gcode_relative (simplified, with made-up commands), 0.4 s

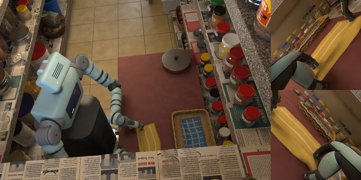R 519 -188 821, 9 4 -99, 93 35 10, 45, tips 13 10 104, 18 68 105, 4 68 105. L 447 -5 821, 11 3 -99, -97 -22 -11, 44, tips 13 -11 105, 18 -67 106, 4 -68 105. Base. Camera 709 -548 2270, -20 49 -85, 97 20 -11

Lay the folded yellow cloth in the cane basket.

T1 G91 G1 X0.0 Y0.4 Z-4.6 A0.1 B-0.2 C0.2 S40.9
T1 M100 (thumb) 0.4 3.9 0.0
T1 M100 (index) -0.2 -3.7 0.0
T1 M100 (middle) 0.2 -3.5 0.0
T2 G91 G1 X0.4 Y-0.3 Z-4.3 A0.0 B0.0 C0.0 S40.2
T2 M100 (thumb) 0.0 -4.4 -0.1
T2 M100 (index) 0.0 3.2 -0.2
T2 M100 (middle) 0.0 3.1 0.0
